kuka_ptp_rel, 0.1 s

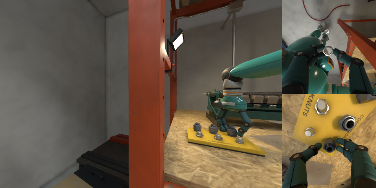R joints 91 55 -83 46 99 -83 -3, 612 -387 945, 2 -3 -100, 97 22 1, 38, tips 0 -28 145, 12 27 147, -12 27 146. L joints 105 82 -45 125 -42 101 53, 253 180 1209, -9 -19 -98, 88 -47 1, 20, tips 0 18 145, 12 -19 147, -12 -18 146. Torso joints 480. Base. Camera 198 1 1106, 100 1 -1, 1 -100 0

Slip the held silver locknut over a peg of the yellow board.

R: PTP_REL {A1 0.20, A2 0.10, A3 0.07, A4 0.05, A5 -0.02, A6 -0.26, A7 0.01}
R: GRIP(38.2)
L: GRIP(4.3)
